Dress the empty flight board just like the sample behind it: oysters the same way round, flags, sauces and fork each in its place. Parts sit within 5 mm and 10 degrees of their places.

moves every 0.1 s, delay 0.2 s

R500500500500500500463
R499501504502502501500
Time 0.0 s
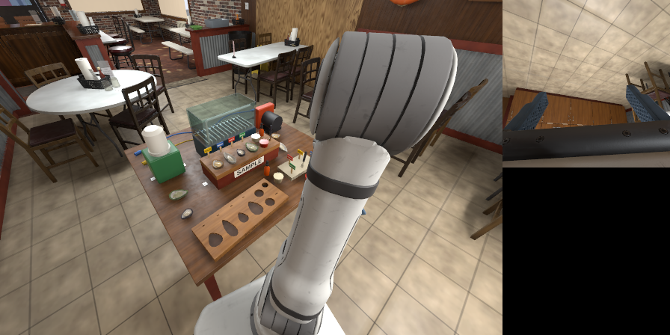C542 R591626348560578479530502595110e529520294

R496502509506505502500
R493503518512510504500
R490504527518514506500
R489504534521517507500
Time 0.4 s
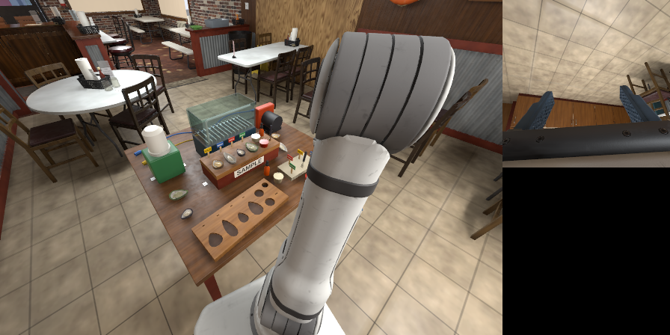C542 R590626350557580481535497594088e529520295

R488503537522519508500
R488500539522520508500
R488498541523520509500
R488496542523520510500
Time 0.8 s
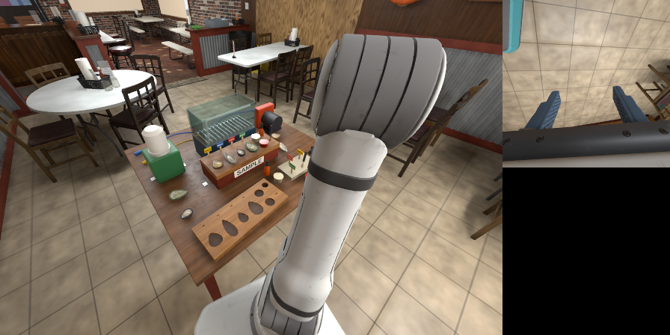C542 R585628367543590495562474574073e531521299

R489494542522521510500
R491491543521521510500
R491489543521520511500
R492486543521520512500
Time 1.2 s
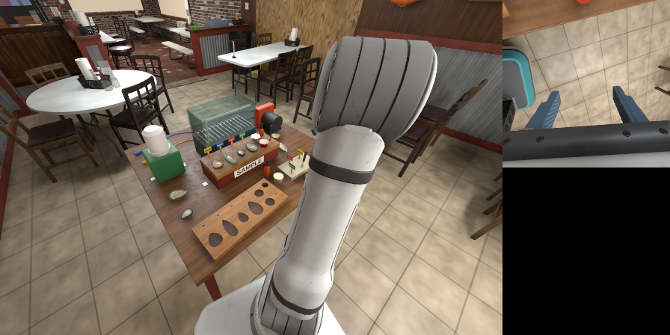C542 R580626382533594511582466546073e532522301

R493484543521520512500
R495482543521521512500
R495481542520520513500
R496479540519519513500
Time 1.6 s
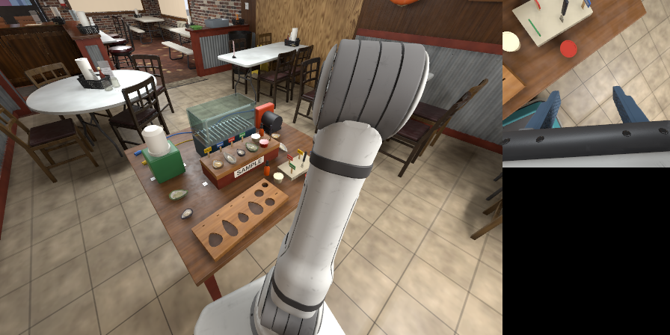C542 R577620400523592531596472510073e533523304

R498479537518518513500
R499481530515515511500
R500486521511511508500
R499492512507506504500
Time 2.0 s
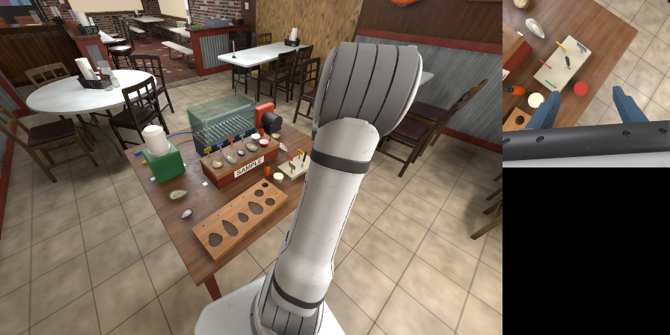C542 R576611416518585549597492478073e534524307

R499496505503502502500
R500499501
hold
hold
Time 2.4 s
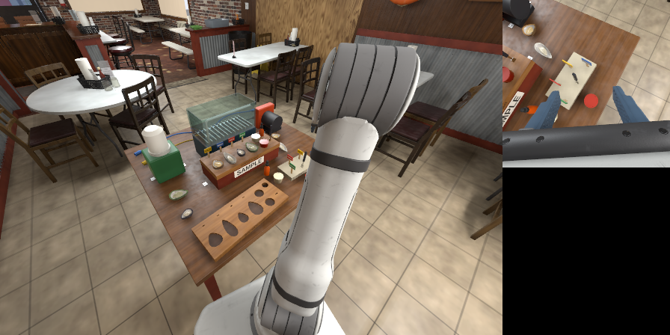C542 R576608421517582555596500470073e534524308

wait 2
R500503500
R500507500e500508500
R500513500e499514499
R500517500e499519499
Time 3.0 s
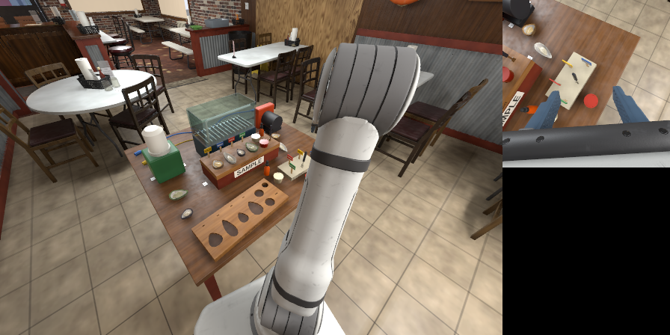C542 R576609421517582555596500471073e534524309

R500521500e500520500
R500526500e500522501
R500527500e500522501
R500524500e500522500
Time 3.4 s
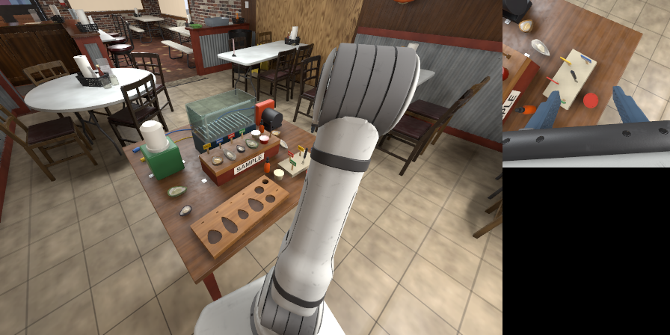C542 R576609421517582555596500471073e534524309

R500521500e500522499
R500520500e499522499
R500521500e500522499
R500522500e500522500
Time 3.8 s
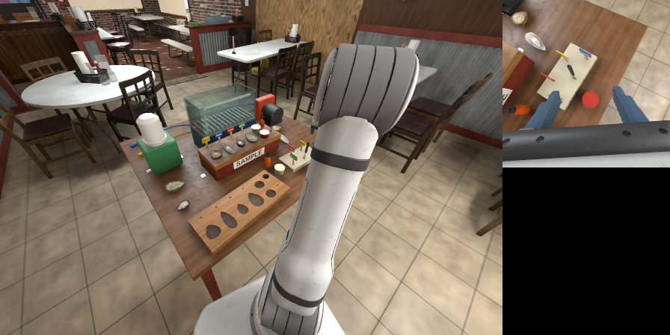C542 R576610421517582555596500471073e535526309

R500523500e500522500
R500521500e500522500
R500521500e500522500
R500521500e500522500
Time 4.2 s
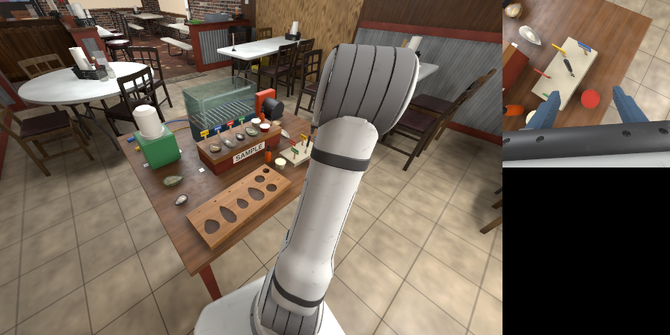C542 R576610421517582555596500471073e535525309

R500521500e500522499
R500523500e500522500
R500521499e500521499
R500520499e500521499
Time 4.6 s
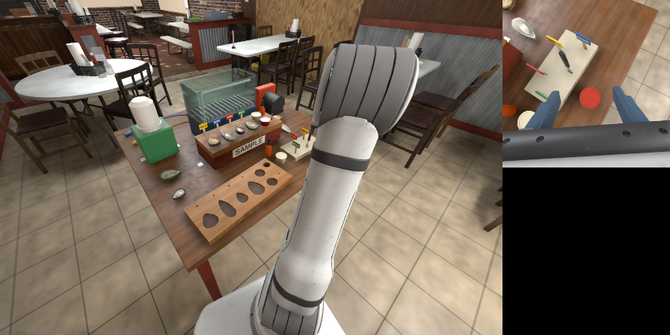C542 R576610421517582555596500471073e535524309

R500520500e500521500
R500521500e500521501
R500521500e500521500
R500521500e500522500
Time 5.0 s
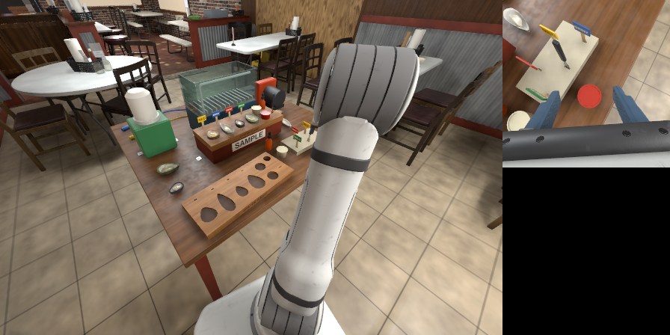C542 R576610421517582555596500471073e535526309

R500521500e500522500
R500519500e500521499
R500514500e499520498
R500508500e499513498
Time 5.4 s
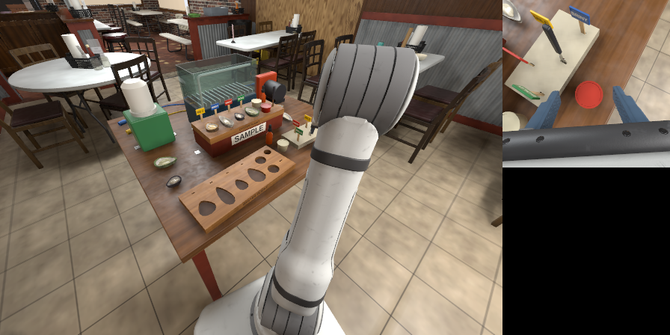C542 R576610421517582555596500471073e534525309

R500504500
hold
hold
hold
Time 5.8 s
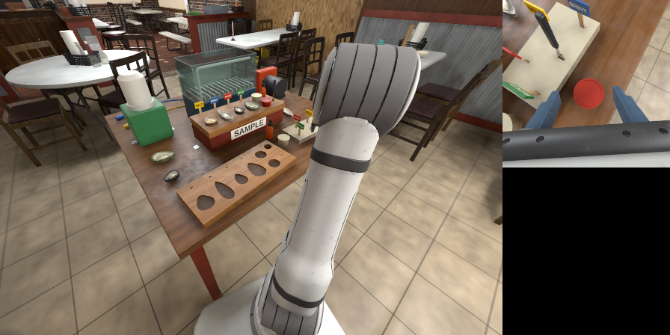C542 R576608421517582555596500471073e534524308

hold
R501507500
R502514501
R503518503
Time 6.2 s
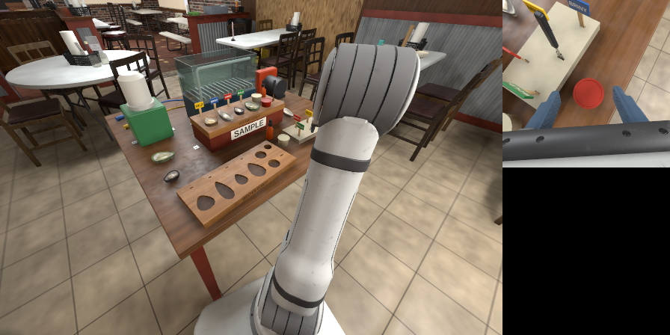C542 R576609421517582555596500471073e535524309

R503518505500500499490
R502516505
R501513505
R501508503
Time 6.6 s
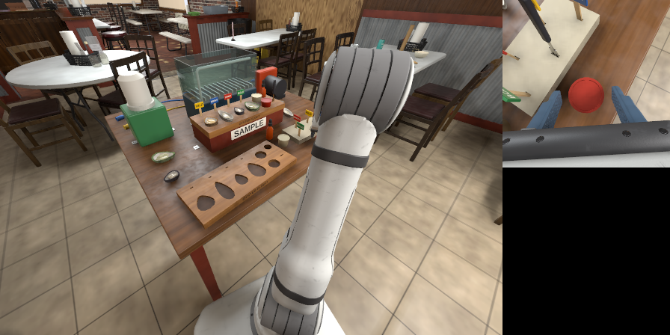C542 R577616422517582555596500471065e536526312

R501505502
R501502501
hold
hold
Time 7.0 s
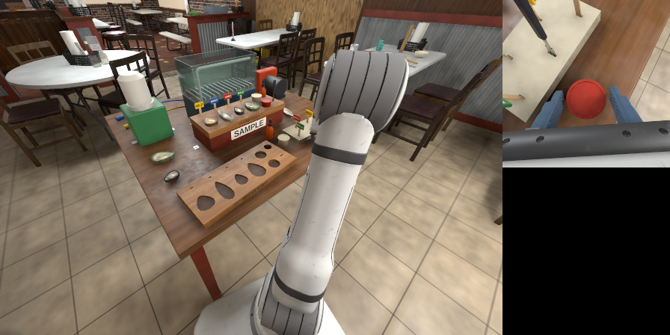C542 R577619423517582555596499471063e537527315

R500500500500500500486
hold
hold
hold
R499499499500500500497
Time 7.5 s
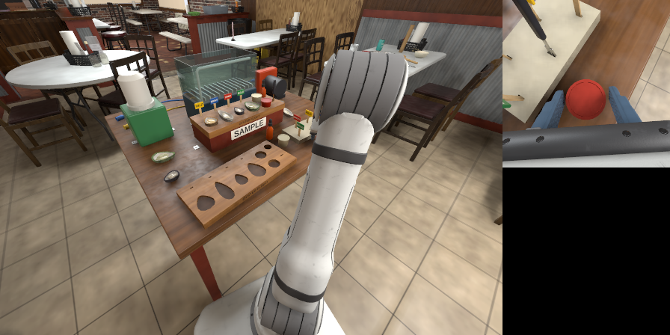C542 R577619424517582555596499471057e537527315

R497492498
R492486494500499500500
R481484486500497500500
R469486477500496500500
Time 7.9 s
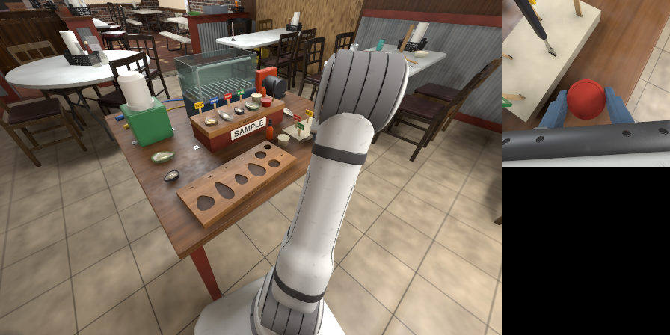C542 R577618423517582554596499471050e536527314

R461488472500495500500
R458491470500494500500
R457493469500494501500
R457493468500494501500
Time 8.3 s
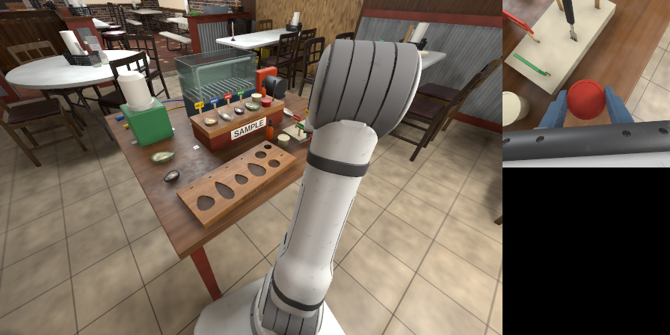C542 R566612415515582556597499476050e531522303

R457493468500494500500
R457494469500494500500
R457495469499494500500
R459496470499494501500
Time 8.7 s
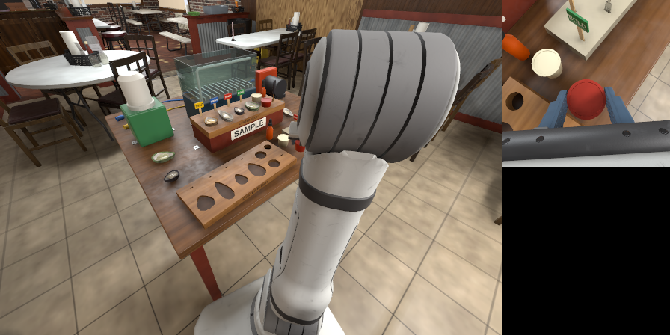C542 R545609400509582557599499485050e523518284

R461497472500494501500
R464499475500495500500
R473503481500496500500
R482506488
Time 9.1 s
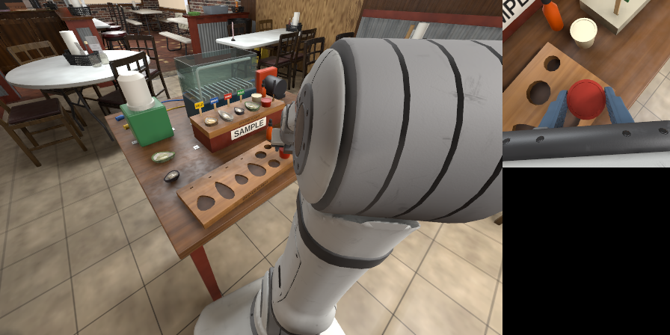C542 R528607388504582558600500493050e521518270

R491504494
hold
hold
hold
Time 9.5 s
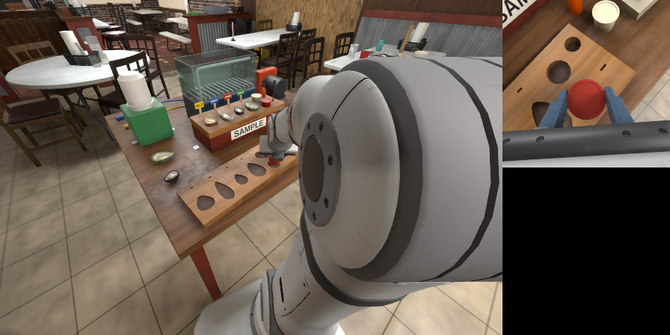C542 R522609383503582558600500496050e521518267

R501503504
R502506506
R502507505
R501506502
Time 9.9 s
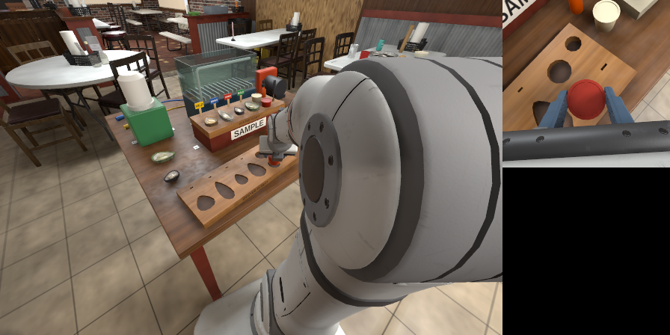C542 R522610384502582558600500496050e521518269

R500509500
R500512500
R500509500
R500505500500500500509
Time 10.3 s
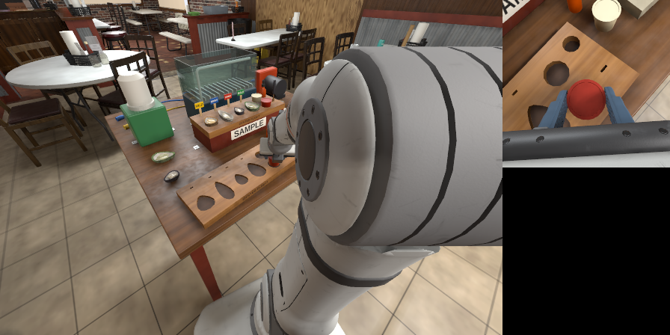C542 R522613385502582557600500496050e521518271

hold
hold
hold
hold
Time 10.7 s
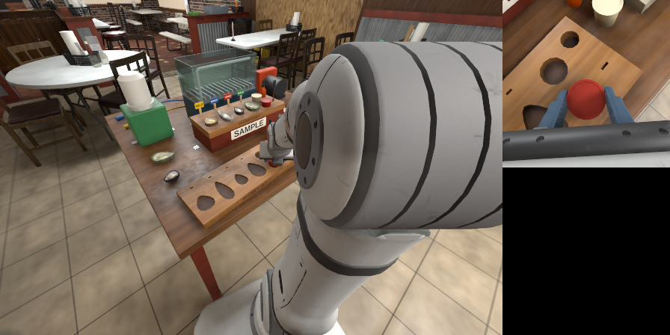C542 R522615385502582557600500496056e521518273

hold
R500489501
R501479504500500500504
R507478520
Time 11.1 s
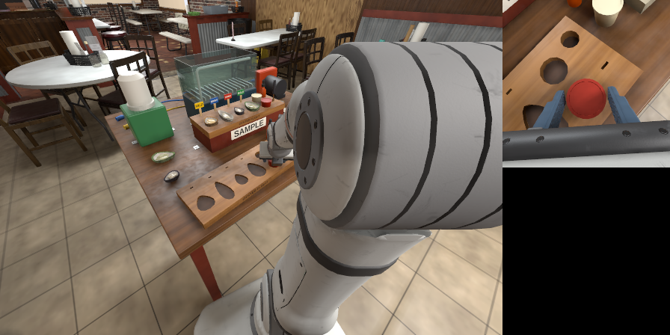C542 R522614385502582557600500496059e521518272

R514485538500499500509
R519493551
R520497553500499500504
R519501552
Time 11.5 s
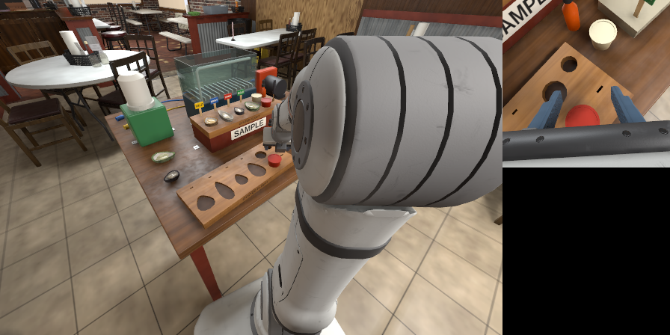C542 R526607396502582557600500497068e521518276

R518504548
R514507536
R509509523
R503506510
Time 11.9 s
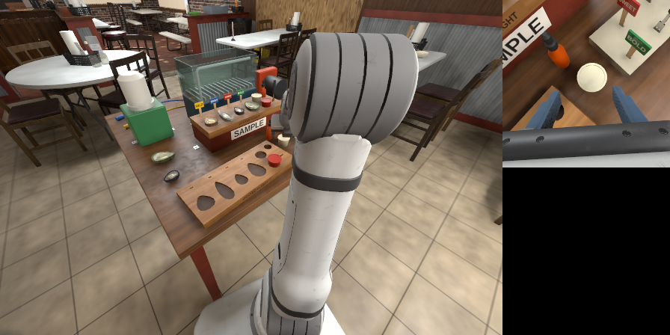C542 R534609418502582557600500497072e524521300

R501502503
hold
hold
R501505502
R502510504
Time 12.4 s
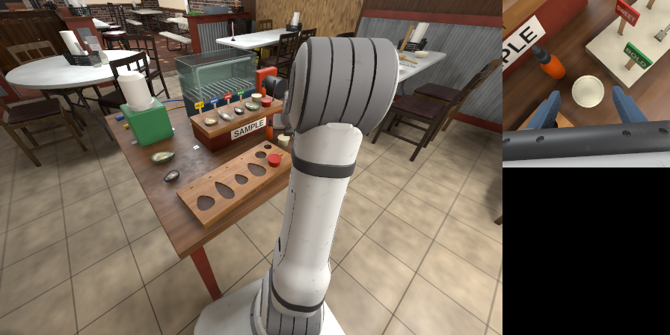C542 R535610421502582557600500497072e525522304

R502514506
R501514506500500500492
R501512505
R500511504
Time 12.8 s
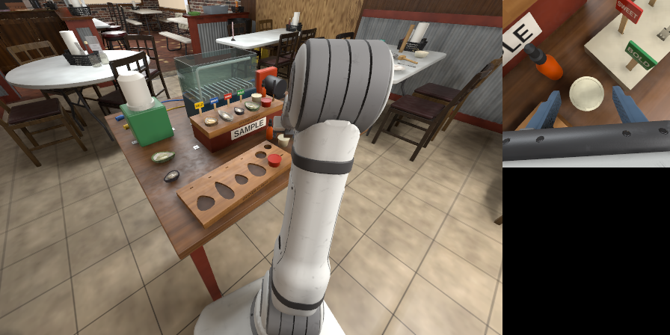C542 R536614422502582557600500497072e525523306

R500507503
R500504502
hold
hold
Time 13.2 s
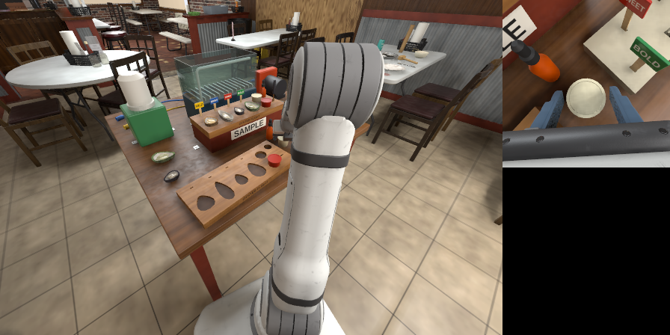C542 R536619424502582557600500497064e525524310

R500500500500500500485
hold
hold
hold
hold
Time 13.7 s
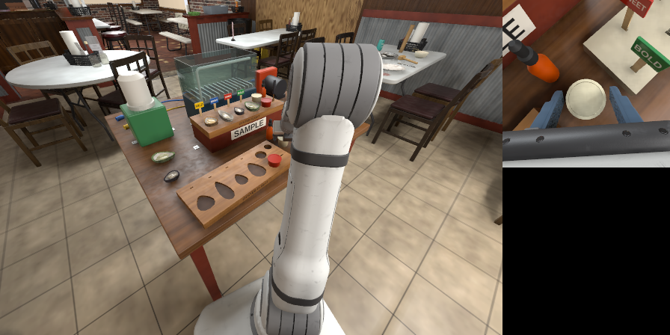C542 R536619424502582557600500497060e525524310

R500499500500500500497
R500498500
R499491499
R497482497
R490474490
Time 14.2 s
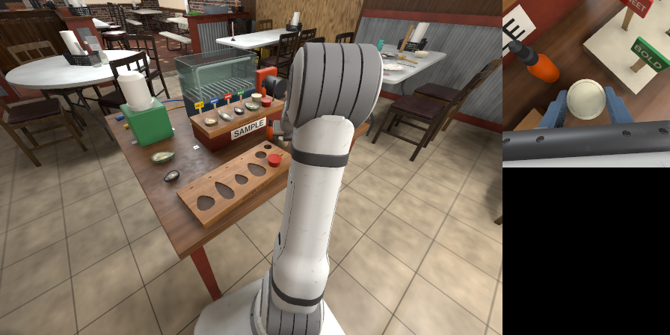C542 R536619424502582557600500497050e525524310

R482471482
R474475474
R469482469
R466489466
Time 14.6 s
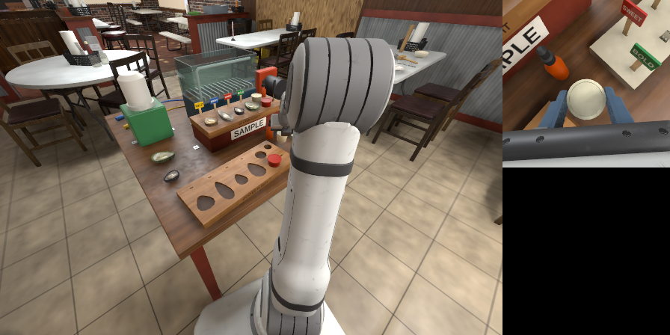C542 R532610420502582557600500497050e524521303

R465494465
R468502468
R473510473
R482515483
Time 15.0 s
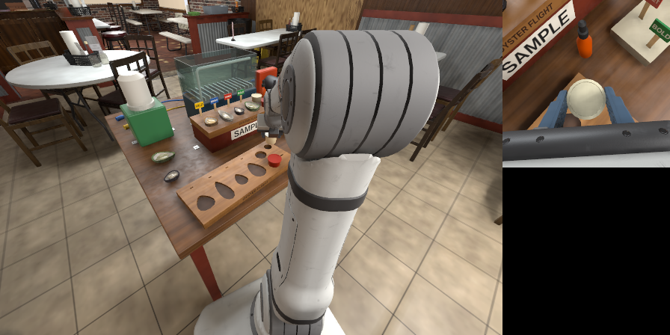C542 R518604407502582558600500497050e521518288

R491515491
R497510497
R500504499
hold
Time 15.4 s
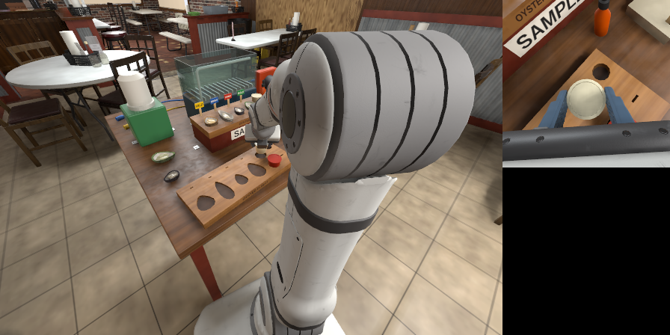C542 R510609399502582558600500497050e520518283

hold
R500503500
R500507499
R500511499
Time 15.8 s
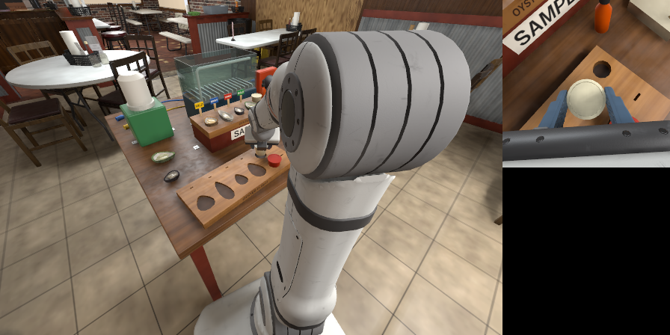C542 R510610398501582557600500497050e520518284

R500512499
R500509499
R500505500500500500509
R500502500
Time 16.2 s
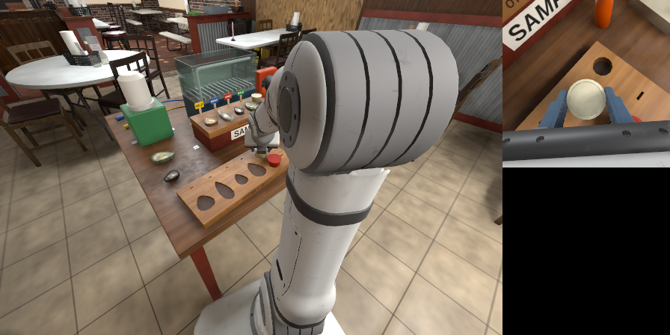C542 R510614398501582557600500497050e520518285

hold
hold
hold
hold
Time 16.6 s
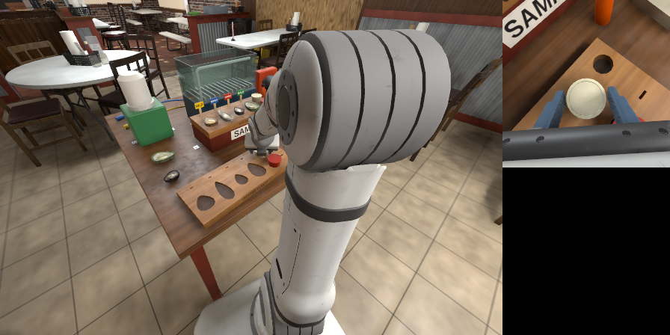C542 R510616398501582557600500497059e520518286

R500489500
R503479502500502500500
R513476510499508500500
R524480519499514500500
R531484525498518500500
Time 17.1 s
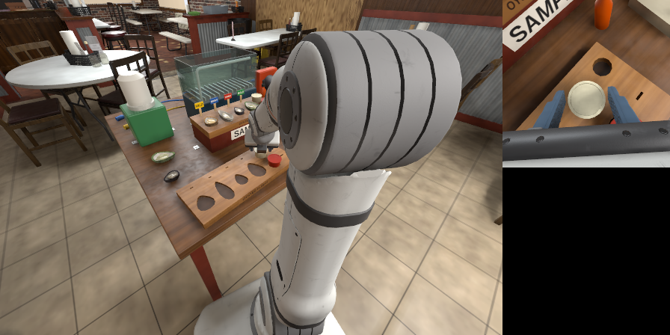C542 R511611398502582557600500496059e520518284

R533486526499519500500
R533489526499520500500
R533490525499520500503
R533490525498520500500
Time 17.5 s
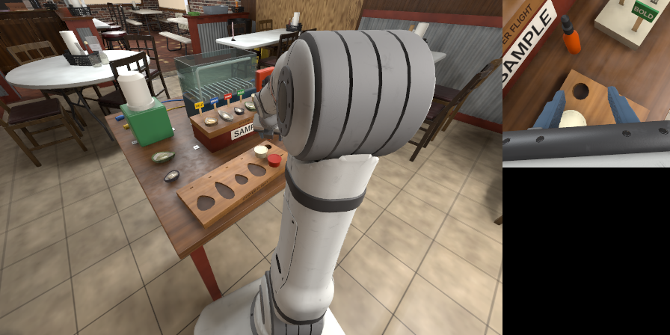C542 R522604407514583554596500474059e520519290

R533491526498520500500
R532492525499520500500
R531492524499519500500
R531493524499519500500
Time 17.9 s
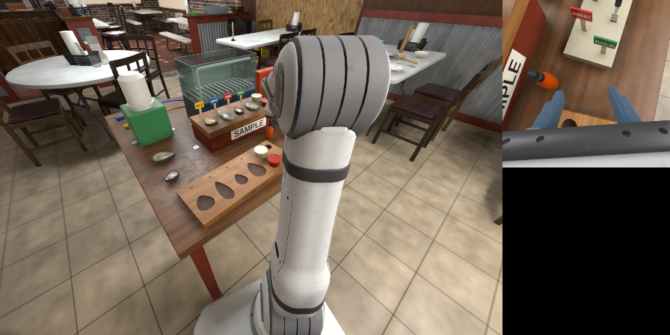C542 R538600419530585544583500444062e521523306

R529496523499517500500
R522501517500513500500
R514503510500509500500
R507503505500505500500
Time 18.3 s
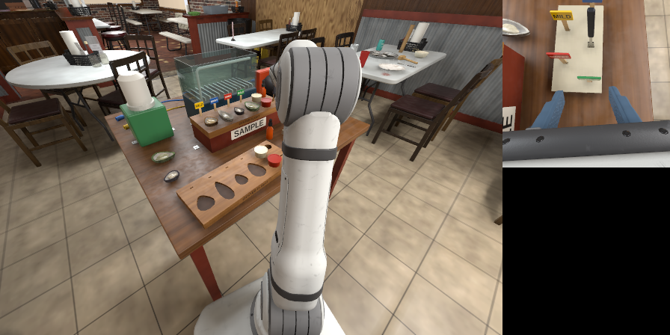C542 R550598429539586533566499425062e523528319

hold
hold
hold
R501506500502500498500
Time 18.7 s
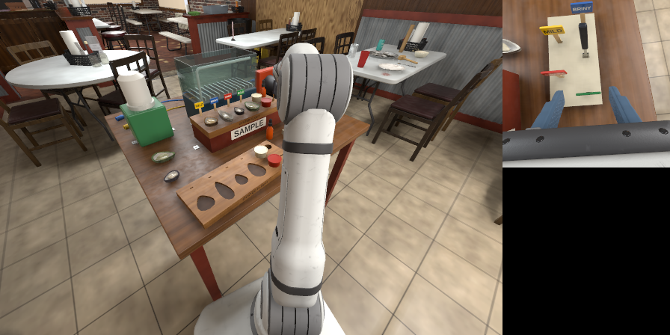C542 R553599431541586531561499421062e524529322

R502511499504500496500
R503515499504500496500
R504516500503500497490
R504515502
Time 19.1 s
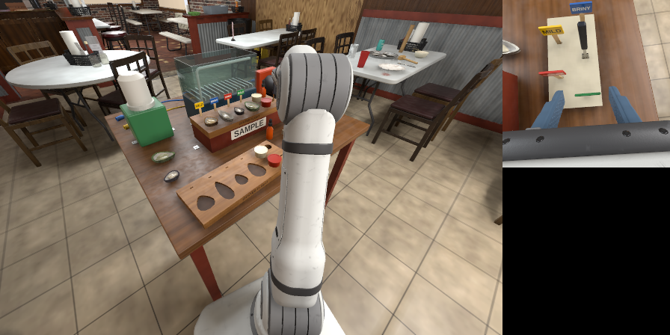C542 R553601431543584533561500421062e523529321

R503512502
R502508501
R501505501
hold
